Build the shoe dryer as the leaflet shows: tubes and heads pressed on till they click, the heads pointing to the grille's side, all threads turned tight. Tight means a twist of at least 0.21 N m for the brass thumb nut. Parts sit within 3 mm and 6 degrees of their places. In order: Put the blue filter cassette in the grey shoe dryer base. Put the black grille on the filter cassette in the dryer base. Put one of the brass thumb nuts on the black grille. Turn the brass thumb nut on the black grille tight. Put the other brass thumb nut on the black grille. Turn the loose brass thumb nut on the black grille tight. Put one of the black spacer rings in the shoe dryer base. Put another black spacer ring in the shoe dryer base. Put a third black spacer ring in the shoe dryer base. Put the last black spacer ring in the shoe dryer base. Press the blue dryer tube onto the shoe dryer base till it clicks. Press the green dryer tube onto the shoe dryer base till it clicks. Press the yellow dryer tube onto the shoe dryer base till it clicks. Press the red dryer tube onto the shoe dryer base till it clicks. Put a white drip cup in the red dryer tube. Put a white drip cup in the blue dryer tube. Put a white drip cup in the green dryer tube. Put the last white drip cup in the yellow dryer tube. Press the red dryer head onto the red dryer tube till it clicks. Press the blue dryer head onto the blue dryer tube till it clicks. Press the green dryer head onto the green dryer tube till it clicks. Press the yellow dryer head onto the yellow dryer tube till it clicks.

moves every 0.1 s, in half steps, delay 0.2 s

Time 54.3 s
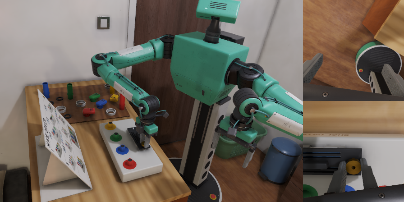C530 R511691475501600500548500412025e451624546 L583644412500600499430500571110e670620418

R498498503501610503500
R500498504499612502500e504518500
R500498504499612502500
R500498504501610503500
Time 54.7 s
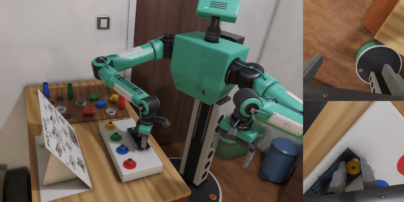C530 R511691475501600500467500406025e452629547 L583644412500600499430500571110e670620418

R500498504501612503500
R501498503499612502500e506522501
R501498503499610502500
R501498503501610503500
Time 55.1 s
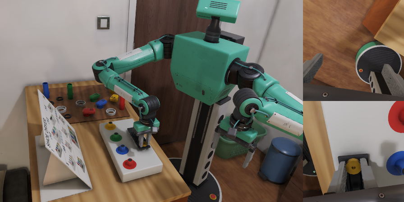C530 R511691475501600500408501462025e453634548 L583644412500600499430500571110e670620418

R501498503501610503500
R501498503499610502500e508522503
R501498503499610502500
R501498503499610502500
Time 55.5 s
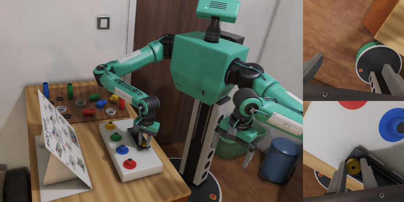C530 R511691475501600500410500543025e454639549 L583644412500600499430500571110e670620418

R501498503499612502500
R501498503501612503500e512528500
R501496503499612502500
R501496503499602502500
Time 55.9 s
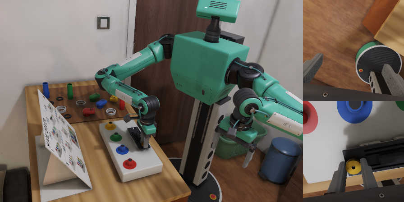C530 R510691475501600500471500596025e456646550 L583644412500600499430500571110e670620418

R502496501499564502500
R502496501500524500500
hold
hold
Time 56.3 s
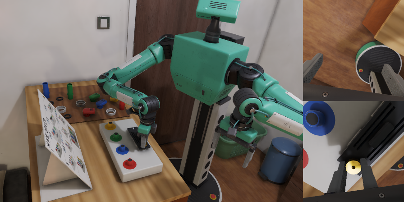C530 R510691475500600500530500595025e459651551 L583644412500600499430500571110e670620418

R502496501500498500510
hold
hold
hold
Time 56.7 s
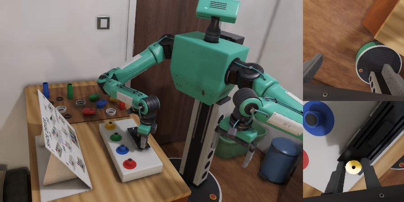C530 R511691475500600500531500595035e459652551 L583644412500600499430500571110e670620418

R498500503500492500500
R498500503500454500500
R500498504500412500500e485468498
R500498504499392497500
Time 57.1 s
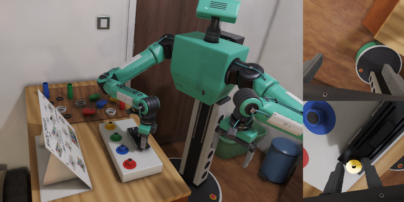C530 R511691475500600500524499597035e459651551 L583644412500600499430500571110e670620418

R500498504501390498500
R500500504501390498500
R501498503501388498500e488466493
R499498502500390500500
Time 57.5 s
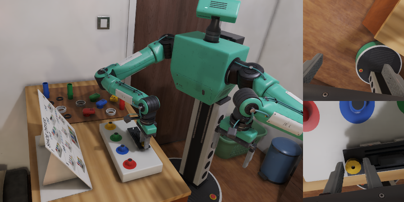C530 R510691475500600500448500585035e456645550 L583644412500600499430500571110e670620418

R501498503501390498500
R501498503501390498500
R500498504499388497500e493472496
R500498504499388497500
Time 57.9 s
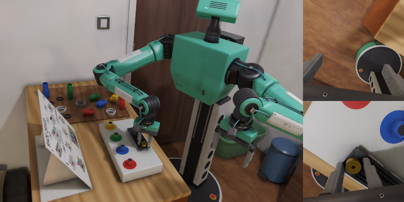C530 R511691475500600501402500518035e454638549 L583644412500600499430500571110e670620418

R501500503500390500500
R502498501500390500500
R501498503501390498500
R499498502501390498500e498476492
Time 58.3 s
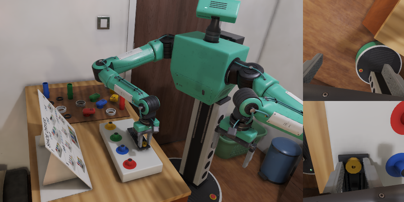C530 R511691475500600500421500439035e452633548 L583644412500600499430500571110e670620418

R498500503501388498500
R498498503500388500500
R501498503499390497500
R501498503499390497500e499478494
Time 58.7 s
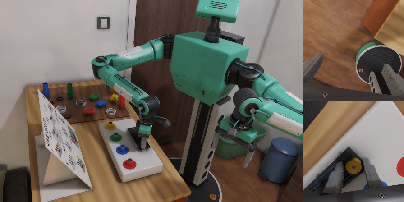C530 R510691475500600501482501402035e452628547 L583644412500600499430500571110e670620418

R500498504500390500500
R501498503500388500500
R501498503501396498500
R501498503501436498500
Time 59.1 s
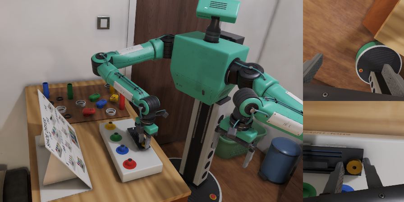C530 R510691475500600500569500428035e451623546 L583644412500600499430500571110e670620418

hold
hold
R499498502498500499494
hold
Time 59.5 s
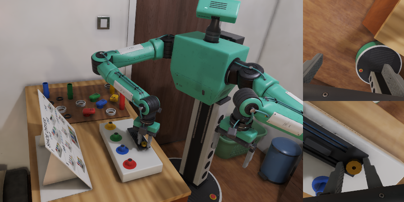C530 R511691475500600501591500459035e451621545 L583644412500600499430500571110e670620418

hold
R501498503500500500494
hold
R500500504500500500494
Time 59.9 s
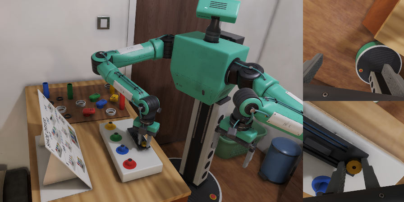C530 R511691475501600500592499460026e451622545 L583644412500600499430500571110e670620418

hold
R500500504500502500494
R500500504502508501500
R500500504501546503500
R498498503499588502500e503510499
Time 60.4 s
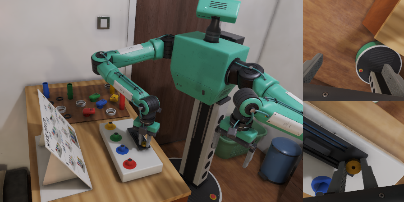C530 R511691475501600500591499459026e451622545 L583644412500600499430500571110e670620418

R498498503499608502500
R498498503501610503500
R498498503501612503500
R498498503501612503500e503512499
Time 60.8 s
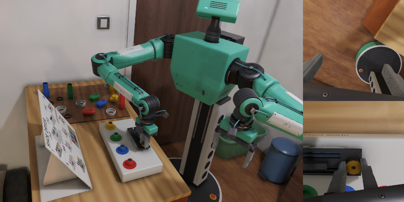C530 R511691475501600500548500412025e451624546 L583644412500600499430500571110e670620418

R498498503501612503500
R498498503501610503500
R498498503501612503500
R498498503501612503500
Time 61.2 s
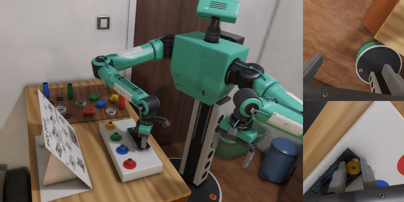C530 R511691475501600500467500406025e452628547 L583644412500600499430500571110e670620418

R500498504501612503500
R500498504501610503500e504516500
R500498504501612503500
R500498504501612503500
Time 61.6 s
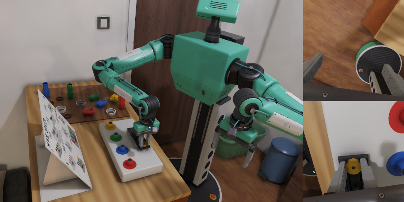C530 R511691475501600500408501461025e452633548 L583644412500600499430500571110e670620418

R500498504501612503500
R500498504501610503500
R500498504501610503500e509524501
R500498504501610503500
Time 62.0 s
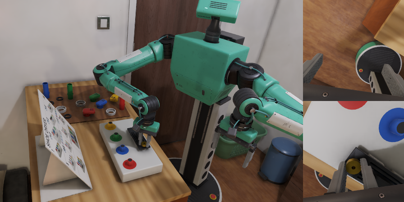C530 R510691475501600500410501543025e454639549 L583644412500600499430500571110e670620418

R500498504501612503500
R501498503501612503500
R501498503501610503500e513528501
R501496503499604502500
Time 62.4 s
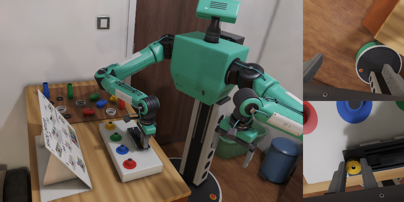C530 R510691475501600500471500596025e456645550 L583644412500600499430500571110e670620418

R501496503499566502500
hold
hold
hold
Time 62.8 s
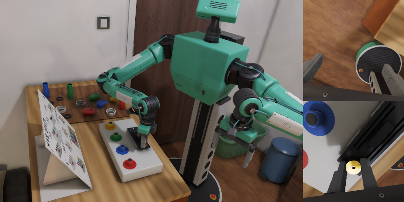C530 R510691475500600500530500595025e458651551 L583644412500600499430500571110e670620418

hold
hold
hold
R502494501
hold
hold
R502494501500500500510
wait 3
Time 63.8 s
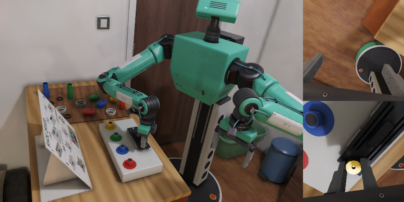C530 R510691475500600500530500595031e458651551 L583644412500600499430500571110e670620418

R498500503500476500500
R498500503500432500500
R500498504500400500500
R500498504501390498500e484464495
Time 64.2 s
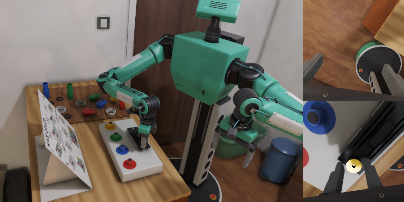C530 R511691475500600500523500597035e458650550 L583644412500600499430500571110e670620418

R500498504501388498500
R498498503501388498500
R501498503501390498500
R501500503501390498500e492470495
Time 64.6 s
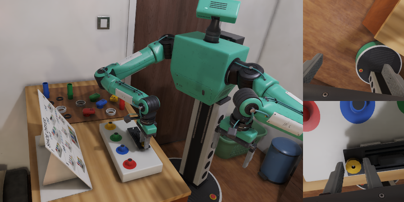C530 R510691475500600500447500585035e455643549 L583644412500600499430500571110e670620418

R501498503501390498500
R501498503501390498500
R501498503499388497500
R499498502499388497500e493472496
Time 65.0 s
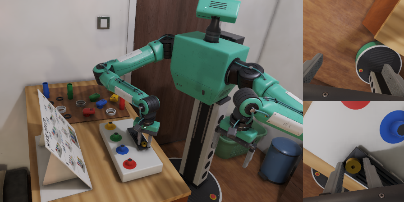C530 R510691475500600500404500529035e453637548 L583644412500600499430500571110e670620418

R498498503500390500500
R500498504500390500500
R501498503501390498500
R501500503501390498500
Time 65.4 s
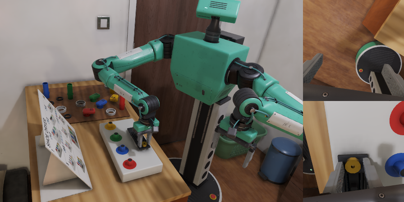C530 R510691475500600500421500439035e452631547 L583644412500600499430500571110e670620418

R501498503501390498500
R501498503501390498500e496474495
R501498503499390497500
R499498502498390499500
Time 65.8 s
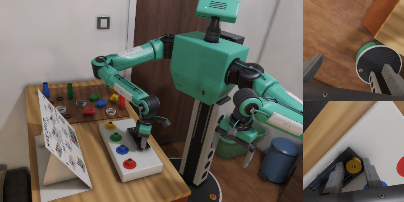C530 R510691475500600501492501400035e452627546 L583644412500600499430500571110e670620418

R500500504500390500500
R501498503501388498500
R501498503501412498500
R501498503498460499500
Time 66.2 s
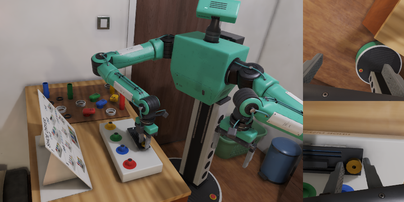C530 R510691475500600500568500427035e451623546 L583644412500600499430500571110e670620418

R501498503498490499500
hold
R499498502500502500494
hold
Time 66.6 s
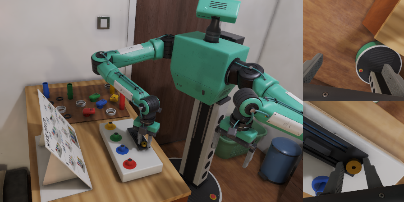C530 R511691475500600500592500460035e451622545 L583644412500600499430500571110e670620418

hold
R500498504500500500494
hold
R500498504500500500494
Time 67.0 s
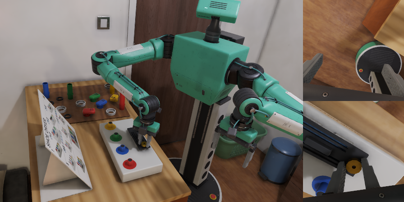C530 R510691475500600500591500459029e451622545 L583644412500600499430500571110e670620418

hold
R500498504500500500494
R500498504500524500500e501498498
R500498504499570502500
R498498503501600503500
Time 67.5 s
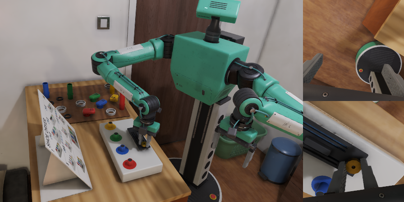C530 R511691475500600500590500457026e451622545 L583644412500600499430500571110e670620418

R498498503501610503500
R500498504499612502500e501514503
R500498504499612502500
R500498504499610502500
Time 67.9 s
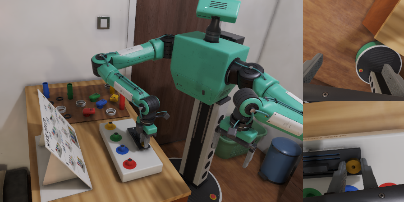C530 R511691475500600500539500408025e451624546 L583644412500600499430500571110e670620418

R500498504499610502500
R500498504499612502500e503518502
R500498504499612502500
R500498504501612503500
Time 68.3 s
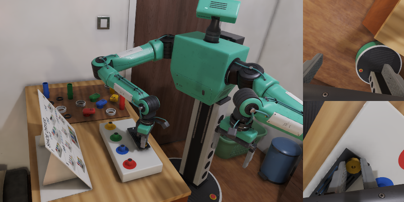C530 R511691475500600500458500409025e452629547 L583644412500600499430500571110e670620418

R500498504501610503500
R500498504499610502500e506522501
R500498504499612502500
R501498503499612502500
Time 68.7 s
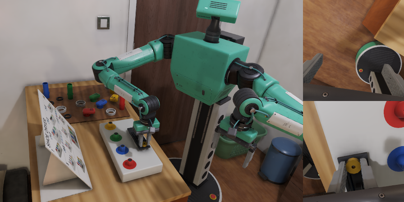C530 R511691475501600500404501471025e452633548 L583644412500600499430500571110e670620418

R499498502501610503500
R499498502501610503500e509522501
R499498502501610503500
R499498502501610503500
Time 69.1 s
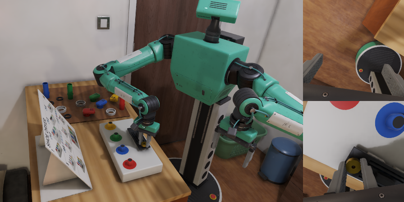C530 R511691475501600500415501552025e454639549 L583644412500600499430500571110e670620418

R499496502499612502500
R499496502499610502500e511526502
R499496502499610502500
R499496502499586502500
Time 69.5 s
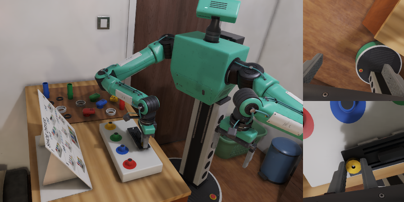C530 R511691475501600500482500598025e456646550 L583644412500600499430500571110e670620418

R499496502499542502500
hold
hold
R499496502499498502510
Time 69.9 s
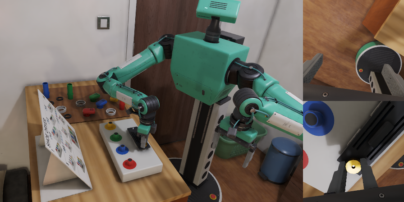C530 R511691475501600500530500595025e458651551 L583644412500600499430500571110e670620418

hold
hold
hold
R502500504500492500500
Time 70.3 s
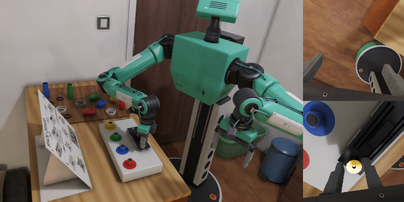C530 R510691475500600500530500595035e458650551 L583644412500600499430500571110e670620418

R501500503500454500500
R500498504500412500500e488468493
R500498504501394498500
R501498503501390498500
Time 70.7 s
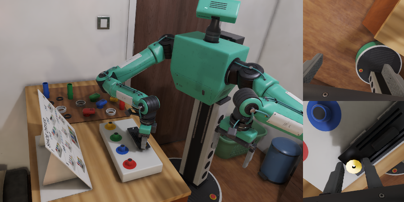C530 R510691475500600500507500600035e458649551 L583644412500600499430500571110e670620418

R501498503501390498500
R500498504500390500500e490466494
R498498503500388500500
R499498502501388498500
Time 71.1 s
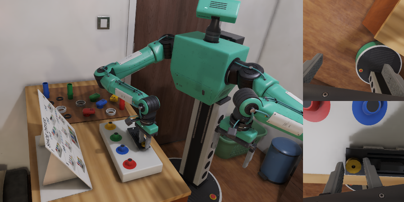C530 R511691475500600500431500572035e455642549 L583644412500600499430500571110e670620418

R501500503501390498500
R501498503501390498500
R501498503501390498500e495474492
R501498503501388498500
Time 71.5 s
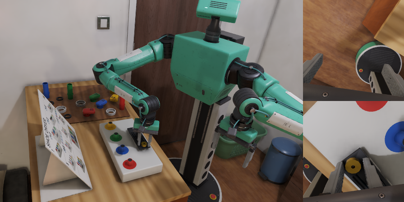C530 R510691475500600500400500497035e453636548 L583644412500600499430500571110e670620418

R501498503499390497500
R501498503498390499500
R500498504500390500500e497474493
R500498504501388498500
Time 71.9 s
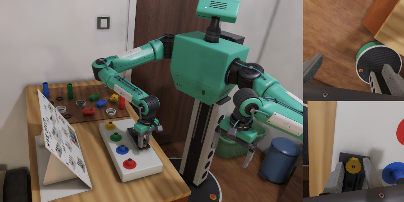C530 R510691475500600500435500424035e452631547 L583644412500600499430500571110e670620418

R499498502501390498500
R499500502501388498500
R501498503500390500500
R501498503498390499500e499478494
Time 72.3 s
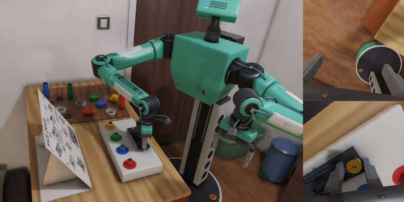C530 R510691475500600501513501401035e451626546 L583644412500600499430500571110e670620418

R501498503499388497500
R499498502501398498500
R501498503500436500500
hold
